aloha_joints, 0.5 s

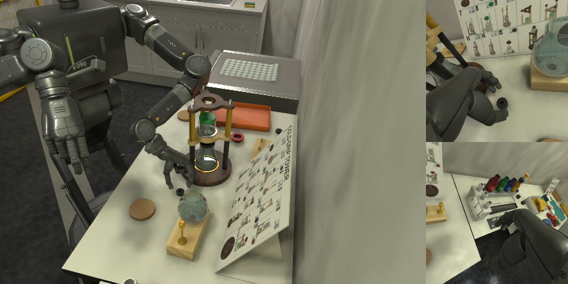R joints 83 54 -63 114 -122 101 -111, 480 -268 342, 0 0 -100, 94 -34 0, 69, tips 16 5 124, 21 90 125, 4 89 125, -10 40 66, -21 39 60. L joints 70 10 -104 90 33 -94 152, 483 20 50, 28 -19 -94, -56 -83 0, 44, tips 15 -17 125, 24 -76 125, 6 -76 125, -10 -40 66, -21 -39 60. Torso joints 381. Base. Camera 1048 -465 803, -52 60 -61, 73 68 4
[1.218, 0.181, -1.823, 1.570, 0.574, -1.639, 2.660, 0.45, 0.015, -0.017, 0.125, 0.024, -0.076, 0.125, 0.006, -0.076, 0.125, -0.010, -0.040, 0.066, -0.021, -0.039, 0.060, 1.457, 0.949, -1.105, 1.989, -2.122, 1.756, -1.935, 0.72, 0.016, 0.005, 0.124, 0.021, 0.090, 0.125, 0.004, 0.089, 0.125, -0.010, 0.040, 0.066, -0.021, 0.039, 0.060, 0.381, 0.000, 0.000, 0.000]

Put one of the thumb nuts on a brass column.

[1.119, 0.169, -1.793, 1.492, 0.479, -1.609, 2.639, 0.46, 0.015, -0.018, 0.124, 0.024, -0.076, 0.125, 0.006, -0.076, 0.125, -0.010, -0.040, 0.066, -0.022, -0.039, 0.060, 1.458, 0.949, -1.104, 1.989, -2.121, 1.756, -1.935, 0.72, 0.015, 0.005, 0.124, 0.021, 0.090, 0.125, 0.004, 0.089, 0.126, -0.010, 0.040, 0.066, -0.021, 0.039, 0.060, 0.381, 0.000, 0.000, 0.000]
